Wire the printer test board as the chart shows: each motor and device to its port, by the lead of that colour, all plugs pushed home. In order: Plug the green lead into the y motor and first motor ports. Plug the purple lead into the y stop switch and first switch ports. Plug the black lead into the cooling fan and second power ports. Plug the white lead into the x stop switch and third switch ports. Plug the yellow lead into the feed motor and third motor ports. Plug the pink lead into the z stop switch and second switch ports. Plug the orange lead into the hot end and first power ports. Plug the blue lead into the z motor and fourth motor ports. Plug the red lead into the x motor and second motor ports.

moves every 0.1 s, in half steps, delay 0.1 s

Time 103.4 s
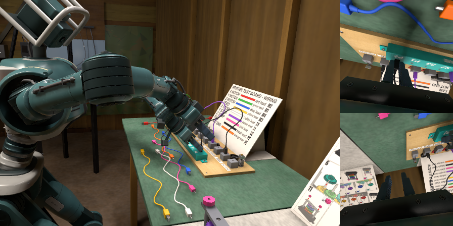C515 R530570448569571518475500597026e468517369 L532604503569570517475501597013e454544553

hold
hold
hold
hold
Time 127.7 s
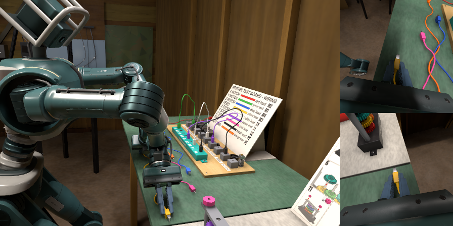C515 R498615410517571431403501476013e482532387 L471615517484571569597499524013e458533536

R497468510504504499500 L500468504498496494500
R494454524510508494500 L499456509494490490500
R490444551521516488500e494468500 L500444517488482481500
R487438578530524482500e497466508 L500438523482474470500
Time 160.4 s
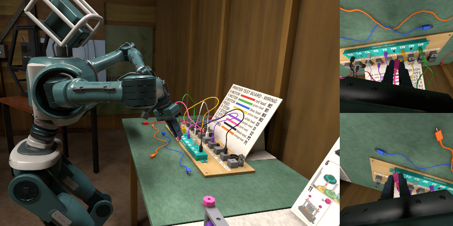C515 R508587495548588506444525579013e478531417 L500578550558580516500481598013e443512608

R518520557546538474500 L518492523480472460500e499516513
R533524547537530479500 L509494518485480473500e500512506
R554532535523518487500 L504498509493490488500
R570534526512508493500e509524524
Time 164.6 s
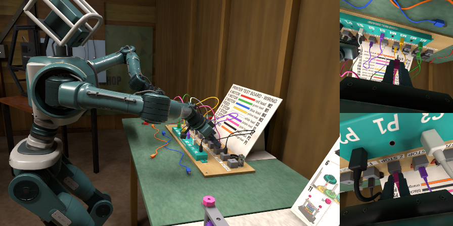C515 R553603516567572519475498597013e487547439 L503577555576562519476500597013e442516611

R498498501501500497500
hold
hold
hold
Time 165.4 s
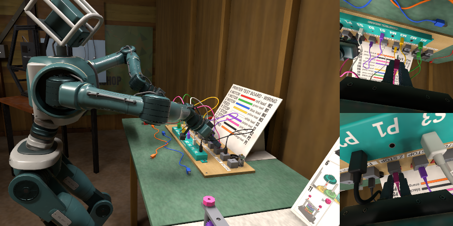C515 R552603517569570519475498597020e486547438 L504577555576562519476500597013e442515611

hold
hold
R499498498
R495494498
R485482495e498486490
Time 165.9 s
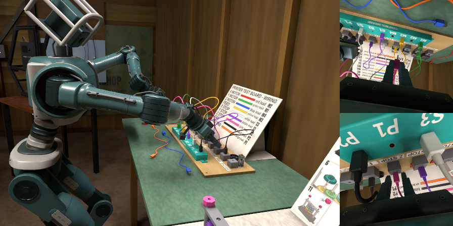C515 R552603516569570519475498597026e486547438 L503577555576562519476500597013e442515611

R474468493e497476482
R458448491e494470472
R443436486e493466464
R431424484e487460462
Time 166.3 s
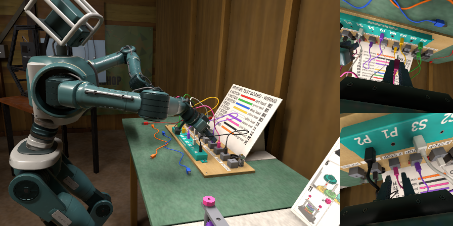C515 R546595515569570519475498597026e486543434 L504576555576562519476500597013e442515611

R419430480e485464461
R410436479e483468462
R403448475e482472460 L501500497
R410456466e479476457 L505502490
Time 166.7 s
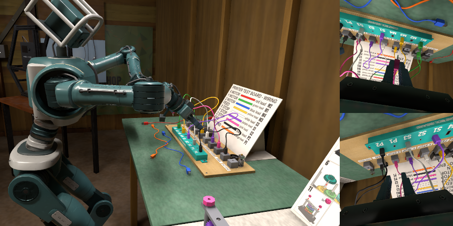C515 R528581510569569519475498597026e483535426 L503576555576562519476500597013e442516612

R429456455 L510502475
R465458432 L518508448
R500458412499500503500 L528516423501500497500
R525468398 L536532409e553524411
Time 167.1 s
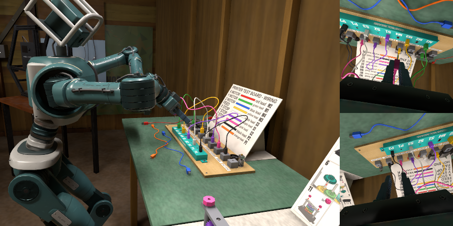C515 R516572499569569519475499597026e477531415 L506578548576562519475500597013e446516606

R536482398499500503500 L541546411e548532408
R531494415 L548552434e535540431
R523502442 L555552464e523544455
R513502472 L555546492e513538478
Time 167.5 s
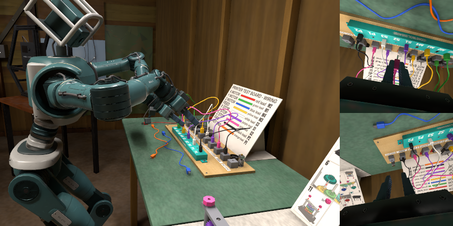C515 R523568479568570519475499597026e463533398 L516587532576561520475499597013e456523589

L552540506e507528491
L538530509e504518494
L522520507
L508510503
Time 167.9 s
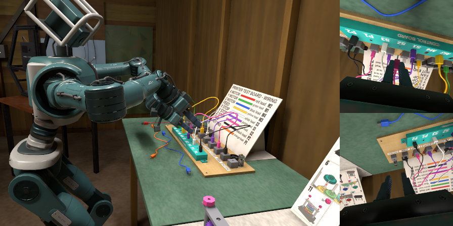C515 R524568477569570518475499597026e460533396 L525594532577561520475500597013e458529585

R500500500
hold
hold
hold
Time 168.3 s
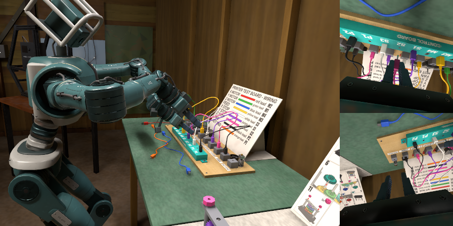C515 R524568477569570518475499597026e460533396 L525595532577561520476500597013e458530585

hold
hold
hold
hold
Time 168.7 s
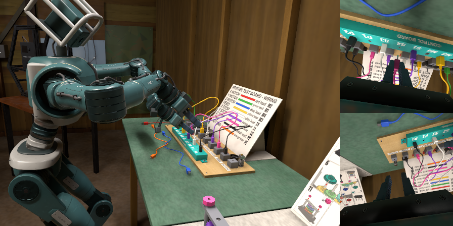C515 R524568477569570518475499597026e460533396 L526595533577561520476500597013e458530585

hold
L500508500
L498516501
L498522501
L497522499
L497520499
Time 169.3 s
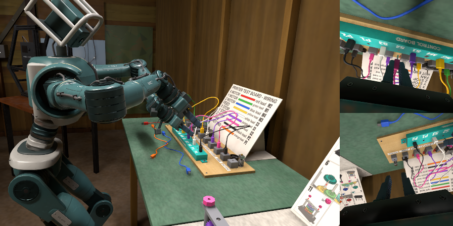C515 R524568477569570518475499597026e460533396 L525598533577561520476499597013e458532585

L498516501
L500512500
L500510500
hold
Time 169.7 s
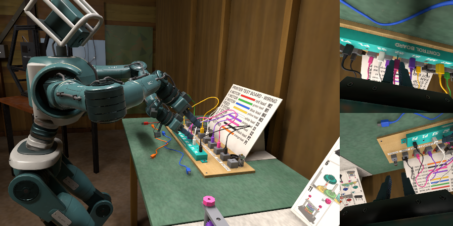C515 R524568477569570518475499597026e460533396 L525600533577561520475500597013e459534584

hold
L501506502
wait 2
L503514501
L503520501500500500500
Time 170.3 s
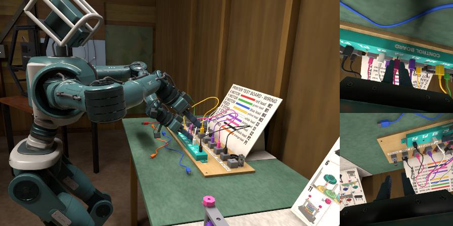C515 R524568477569570518475499597026e460533396 L525601532577561520476500597013e459535584

L503522501
L505524502500500504500
L505526502497500510500
L505524502496500512500
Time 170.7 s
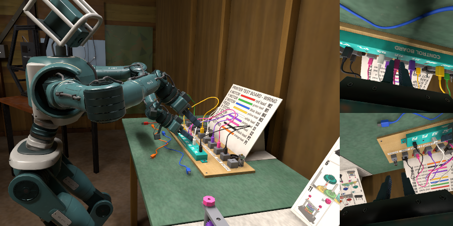C515 R523568477569570518475499597026e460533396 L525602532578560520475499597013e459536584

L505522502498502511500
L503518501499502509500
L500506500500500500500e500494496
L497498499501500491500
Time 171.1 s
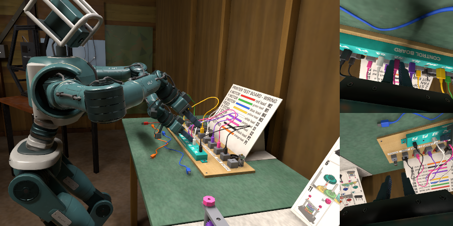C515 R523568477569570518475499597026e460533396 L525604533574564519476499597013e459536584

L496496500
L497496499501500497500
hold
hold
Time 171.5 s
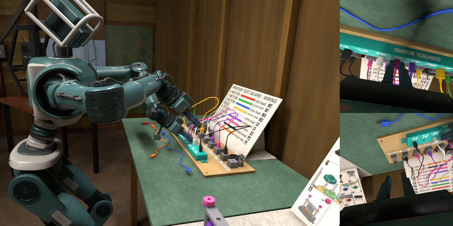C515 R524569477569570518475499597026e460534396 L525604533577561519476500597013e459535584

L498496501500500500513
hold
hold
L500500500
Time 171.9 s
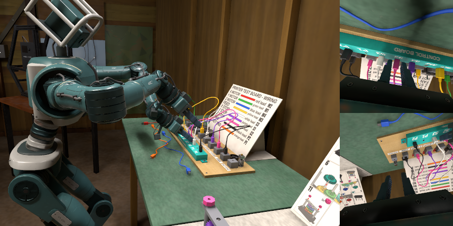C515 R524568477569570518475499597026e460534396 L525603533577561519476500597026e459535584

hold
L497498499
L495494498
L483484496
